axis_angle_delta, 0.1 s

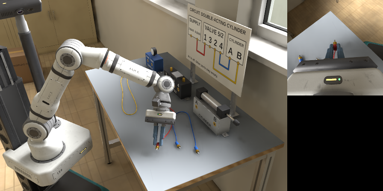R 601 132 51, 21 -62 -75, -95 -32 0, 12. Base. Camera 1007 -526 765, -48 69 -54, 84 54 -6

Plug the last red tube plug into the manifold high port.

position: -3.0 3.5 1.9; rotation: 0.00 0.00 1.00 5.5; gripper: 0.0
base: 0.0 0.0 0.0
